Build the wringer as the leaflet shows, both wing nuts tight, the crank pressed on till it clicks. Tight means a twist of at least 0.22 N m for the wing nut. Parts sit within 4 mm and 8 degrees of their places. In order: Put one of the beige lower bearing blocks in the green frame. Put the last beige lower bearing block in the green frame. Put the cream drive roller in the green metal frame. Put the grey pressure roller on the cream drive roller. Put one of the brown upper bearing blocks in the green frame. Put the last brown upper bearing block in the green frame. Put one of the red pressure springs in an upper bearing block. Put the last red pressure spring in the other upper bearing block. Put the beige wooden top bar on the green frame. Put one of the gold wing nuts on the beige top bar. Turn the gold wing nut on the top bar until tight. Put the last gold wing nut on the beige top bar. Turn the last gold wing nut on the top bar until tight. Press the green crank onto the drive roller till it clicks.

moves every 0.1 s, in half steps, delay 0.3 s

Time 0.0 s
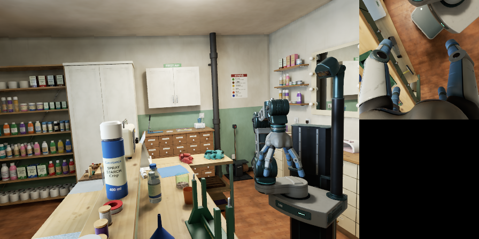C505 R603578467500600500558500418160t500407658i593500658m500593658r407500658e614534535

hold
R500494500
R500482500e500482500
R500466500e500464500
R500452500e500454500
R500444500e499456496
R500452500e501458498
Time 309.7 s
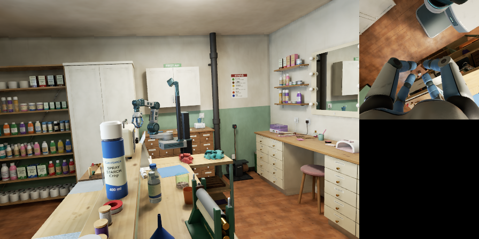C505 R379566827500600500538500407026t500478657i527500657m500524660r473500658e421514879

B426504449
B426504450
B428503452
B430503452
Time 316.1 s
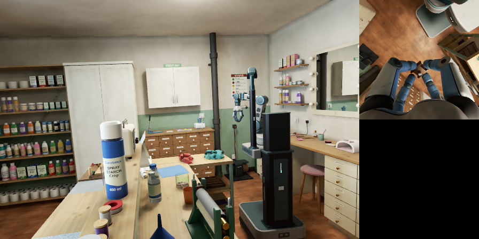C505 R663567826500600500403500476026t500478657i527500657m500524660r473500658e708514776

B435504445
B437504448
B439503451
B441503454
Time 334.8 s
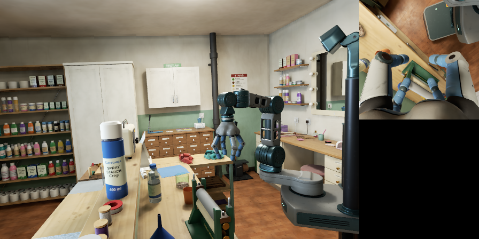C505 R556567491500600499516499401073t500454657i545500657m500546658r455500657e619513520

hold
hold
B500500499
B496500492
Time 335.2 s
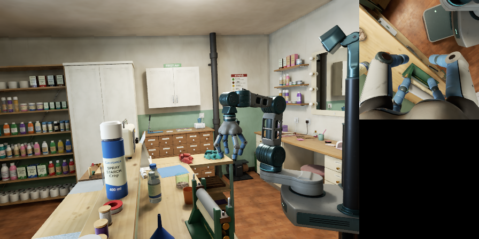C505 R558567494500600500515500401073t500454657i545500657m500546658r455500657e623513523

B489500479
R504498501 B482501464
B476501451
B470502441
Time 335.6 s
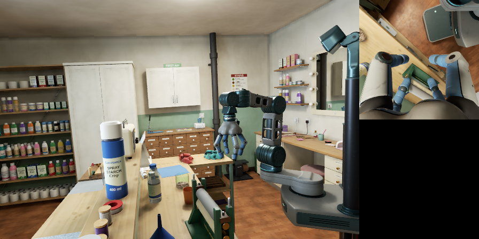C505 R559567495500600500514500401073t500454657i545500657m500546658r455500657e624513523

B466502434
R502498501 B464502430
B464502429
B465502429
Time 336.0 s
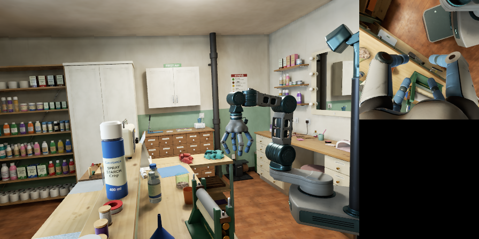C505 R572567507500600500498500400073t500454657i545500657m500546658r455500657e638513525

B467502435
B471502444
B477501456
R498502499 B484501470
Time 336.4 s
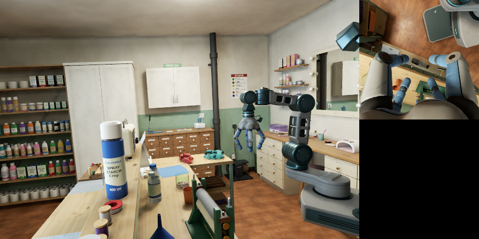C505 R592566520500600500477500403073t500454657i545500657m500546658r455500657e660513523

B492500484
R496500499
hold
R500500500
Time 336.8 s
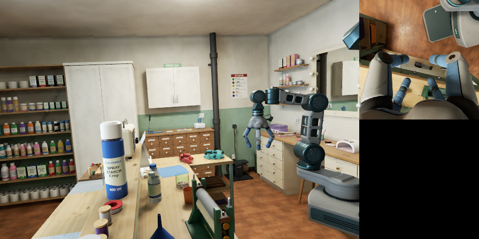C505 R604566525500600500465500406073t500454657i545500657m500546658r455500657e674513520

R503500499
hold
hold
hold
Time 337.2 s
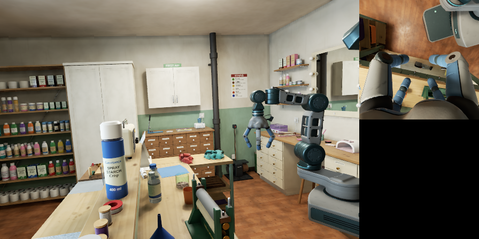C505 R604566525500600500465500406073t500454657i545500657m500546658r455500657e675513519

B503500497
B509500491
B516500484
B522500477
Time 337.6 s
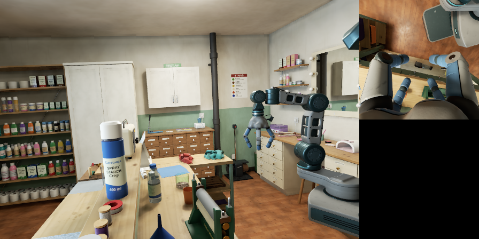C505 R604566525500600500465500406073t500454657i545500657m500546658r455500657e675513519

B528499471
B533499465
R501500504 B539498461
B545498456
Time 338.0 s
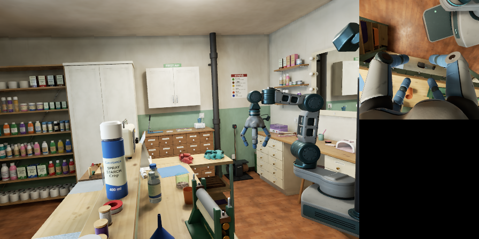C505 R602566536500600500460500408073t500454657i545500657m500546658r455500657e673513525

B550498451
B554497447
B559497442
B563496440
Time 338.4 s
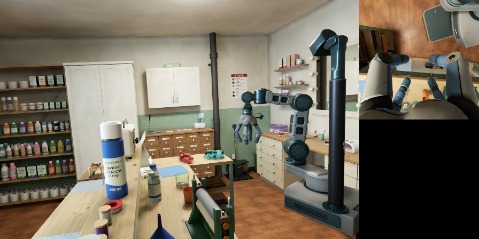C505 R600566561500600500449500414073t500454657i545500657m500546658r455500657e669513540

B565496437
B568496434
B570496433
B571495430
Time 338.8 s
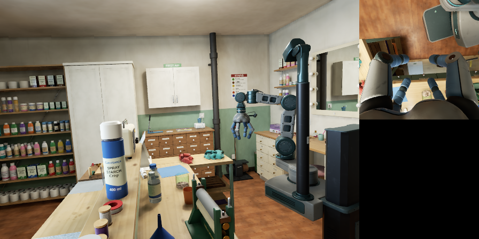C505 R602566598500600500434500425073t500454657i545500657m500546658r455500657e666513564

B572495428
B573495430
B573495431
B572495430
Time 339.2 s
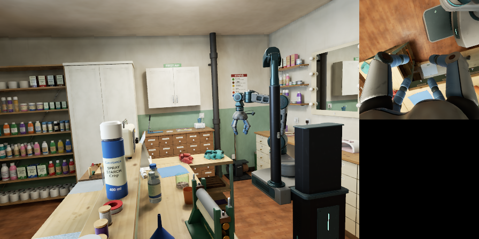C505 R613566640500600500420500440073t500454657i545500657m500546658r455500657e668513593

B571495432
B569495434
B566496436
B563496440
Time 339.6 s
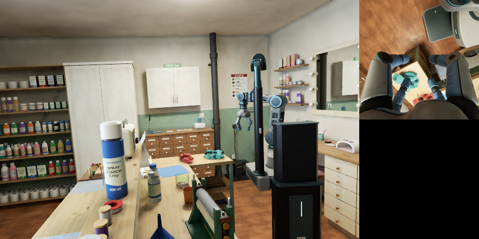C505 R633566680500600500409500459073t500454657i545500657m500546658r455500657e677513622

B559496443
B555496446
B551497451
B546497457
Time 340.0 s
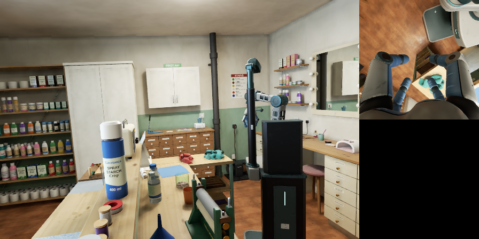C505 R657566711500600500403500478073t500454657i545500657m500546658r455500657e690513646

B541498462
B536498467
B530498473
B523499479
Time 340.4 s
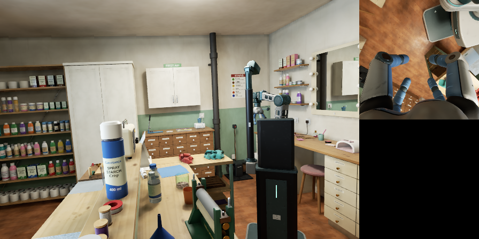C505 R681566731500600500400500493073t500454657i545500657m500546658r455500657e703513663

B517499487
R494500498 B511499491
hold
hold
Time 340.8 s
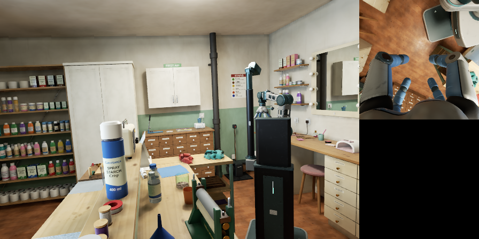C505 R695566741500600500400500501073t500454657i545500657m500546658r455500657e713513672

R499498497
hold
hold
hold
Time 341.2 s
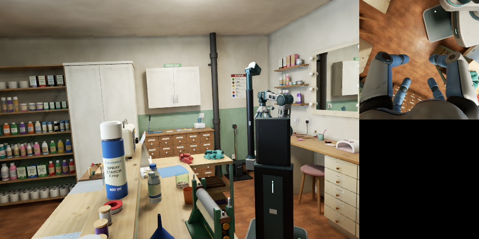C505 R695566742500600500400500501073t500454657i545500657m500546658r455500657e714513674

hold
hold
hold
hold
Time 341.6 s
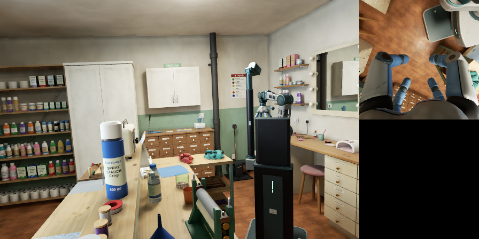C505 R696566742500600500400500502073t500454657i545500657m500546658r455500657e714513673

hold
B502500502
B505500504
B509500509
B512500514
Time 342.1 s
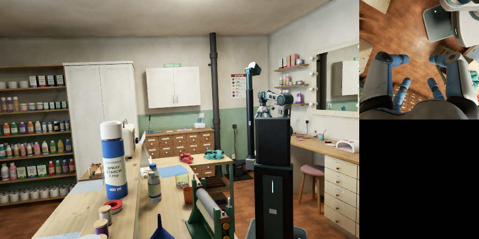C505 R696566742500600500400500502073t500454657i545500657m500546658r455500657e714513673

B516500520
B520501523
B524501527
R499500502 B528501531
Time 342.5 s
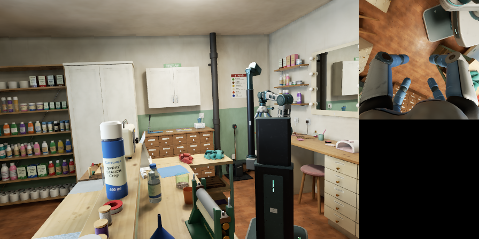C505 R696566746500600500400500500073t500454657i545500657m500546658r455500657e716513677

B532502534
B535502538
B538502540
B541503542
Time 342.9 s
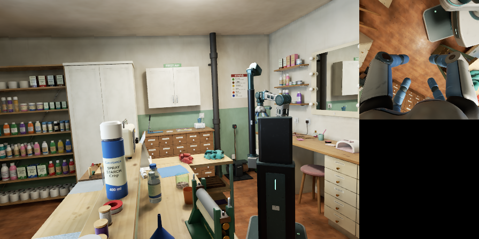C505 R694566757500600500400500494073t500454657i545500657m500546658r455500657e718513688

B545503545
B548503545
B551504546
B554504549
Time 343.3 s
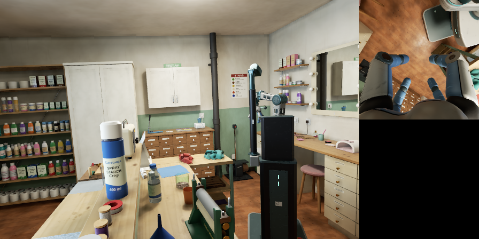C505 R688566774500600500402500482073t500454657i545500657m500546658r455500657e719513707

B556504549
B559504549
B561504552
B563504553
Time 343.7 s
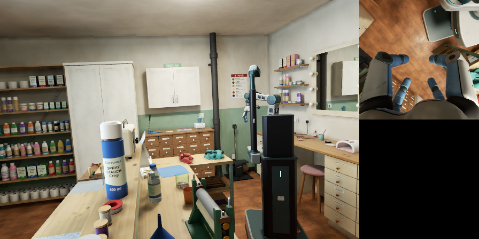C505 R678566795500600500405500468073t500454657i545500657m500546658r455500657e718513733

B565505555
R498500499 B567505557
B569505557
B571505557
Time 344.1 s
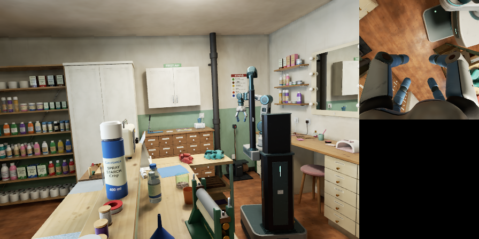C505 R663566818500600500412500453073t500454657i545500657m500546658r455500657e713513762

B572505560
B572505561
B573505562
B574505563
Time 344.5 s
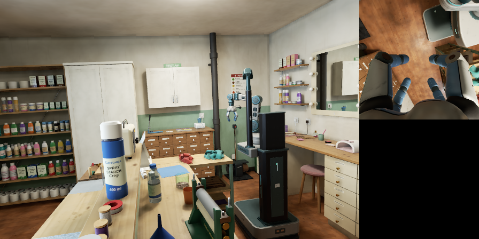C505 R641566840500600500422500437073t500454657i545500657m500546658r455500657e701513795

B575505564
B575505564
B575505563
B576505563
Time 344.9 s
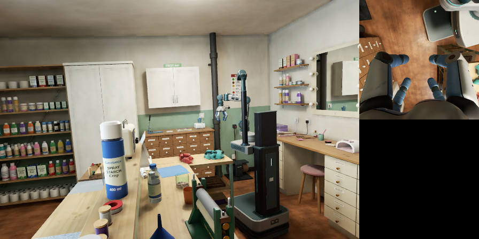C505 R614566859500600500436500423073t500454657i545500657m500546658r455500657e682513827

B576505563
B575505563
B574505562
B573505561
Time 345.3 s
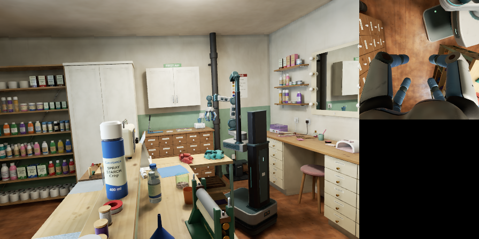C505 R583566873500600500453500412073t500454657i545500657m500546658r455500657e657513855

B572504559
B571504558
B570504558
B568504557
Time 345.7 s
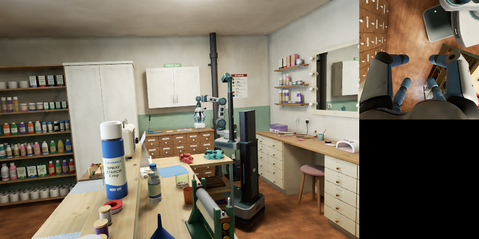C505 R551566880500600500472500404073t500454657i545500657m500546658r455500657e626513877

B566503554
B565503553
B563503553
B560503551
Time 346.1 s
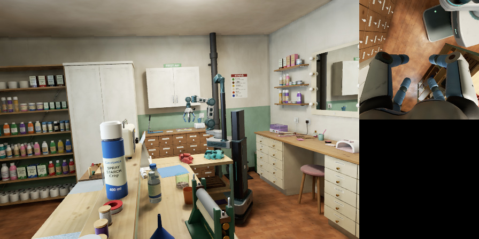C505 R520566880500600500490500401073t500454657i545500657m500546658r455500657e594513891

B558503548
B556502546
B553502544
B550502542
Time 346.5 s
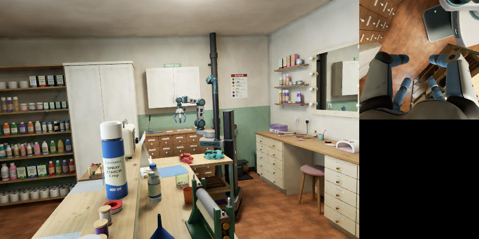C505 R492566876500600500506500400073t500454657i545500657m500546658r455500657e563513899

B547502540
B544501537
B541501534
B538501532
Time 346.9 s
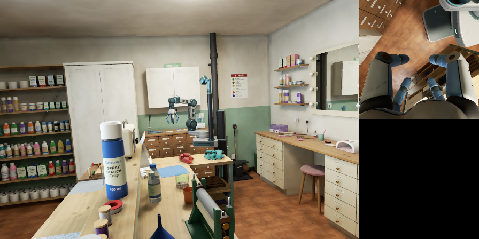C505 R470566869500600500520500402073t500454657i545500657m500546658r455500657e536513902

R502500501 B535501530
B531501526
B528501523
B524500519
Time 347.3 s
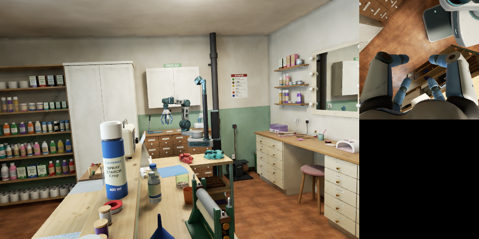C505 R454566861500600500531500405073t500454657i545500657m500546658r455500657e515513901

B520500516
R499500502 B517500514
B513500513
B509500509
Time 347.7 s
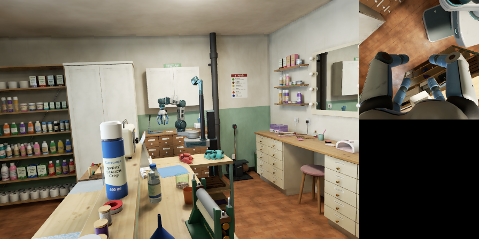C505 R444567856500600500537500407073t500454657i545500657m500546658r455500657e501513900

R502498501 B505500506
hold
hold
B500500500
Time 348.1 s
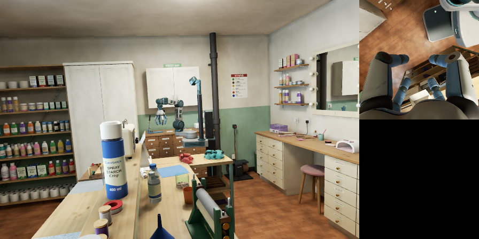C505 R439567853500600500540500408073t500454657i545500657m500546658r455500657e494513898

B502500501
B508500505
B515500510
B523500513
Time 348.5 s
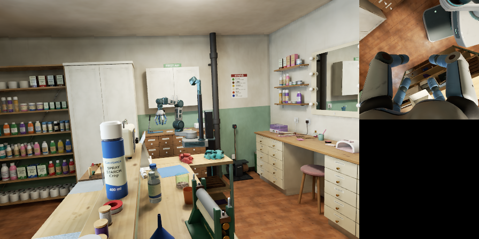C505 R439566853500600500540500408073t500454657i545500657m500546658r455500657e494513898

B530500516
B536501520
B542501524
B548501527
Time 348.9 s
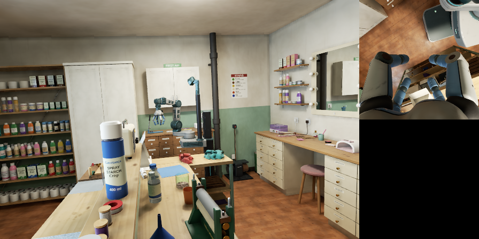C505 R432566850500600500543500410073t500454657i545500657m500546658r455500657e487513897

B553501530
R498500499 B558502535
B562502538
B566502540
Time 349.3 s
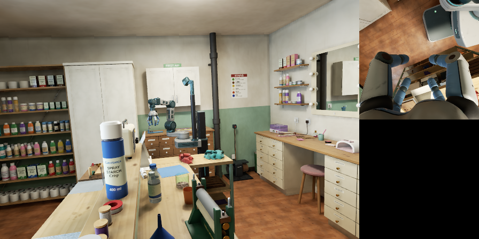C505 R415566842500600500550500413073t500454657i545500657m500546658r455500657e468513894

B569502541
B570503543
B571503544
B572503543
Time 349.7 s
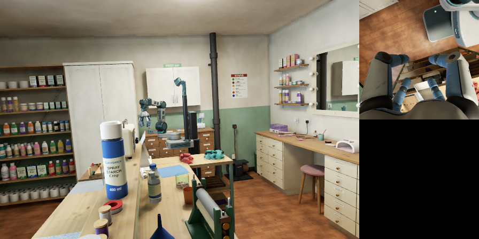C505 R393566828500600500560500420073t500454657i545500657m500546658r455500657e440513885

B572503542
B570503542
R503500499 B568503541
B566503539
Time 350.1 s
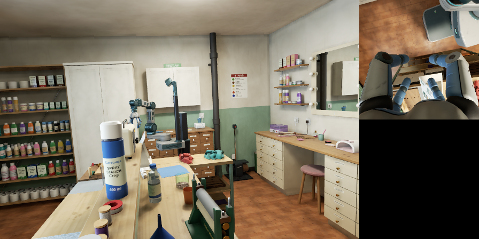C505 R369566808500600500570500429073t500454657i545500657m500546658r455500657e409513872

B563502537
B559502534
B555502533
B549502530
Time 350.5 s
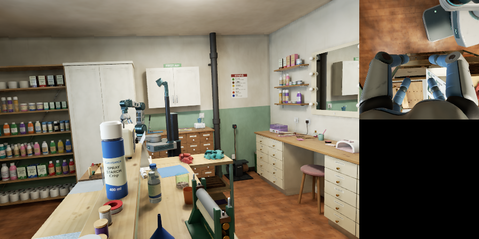C505 R350566787500600500579500438073t500454657i545500657m500546658r455500657e380513855

R500500500 B543501525
B537501521
B531501518
B524501515
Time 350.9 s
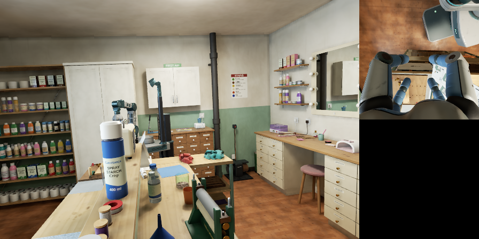C505 R337567769500600500584500446073t500454657i545500657m500546658r455500657e359513839

B517501509
B510500505
hold
hold
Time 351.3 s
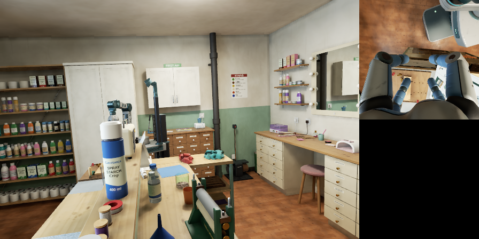C505 R330566759500600500587500450073t500454657i545500657m500546658r455500657e348513829

hold
hold
hold
R499500502
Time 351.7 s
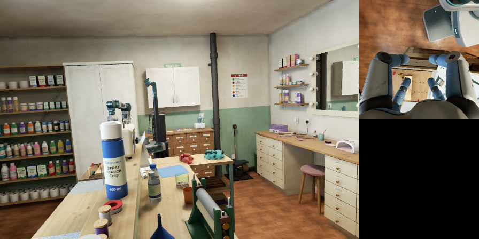C505 R329566758500600500587500451073t500454657i545500657m500546658r455500657e346513827

hold
hold
R494506492497502501500
R489516482495506503500
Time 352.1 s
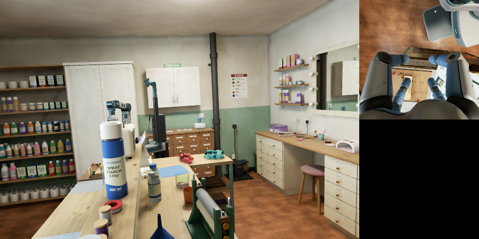C505 R329566758500600500587500451073t500454657i545500657m500546658r455500657e346513827

R480530466486510504500
R470544450475514504500
R462556437471520505500
R457562427472522503500
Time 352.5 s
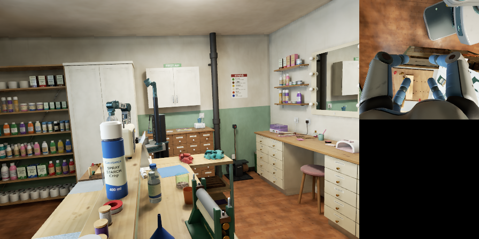C505 R328569755499600497586499448073t500454657i545500657m500546658r455500657e346513826

R455566422483522501500
R453568419498522499500
R452568416512524496500
R453568415520524492500
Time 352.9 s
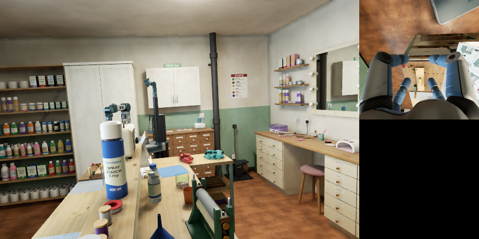C505 R320581741495598480578491438073t500454657i546500657m500546658r455500657e345513824

R453568415524522491500
R452568416523522493500
R455568415515524494500
R455568420504524499500
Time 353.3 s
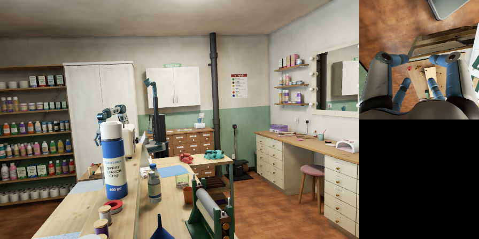C505 R310595724498600491566495425073t500454657i546500657m500546658r455500657e338516800

R458560429499520502500
R464550437497518501500
R475536454497514501500
R484524472497508501500
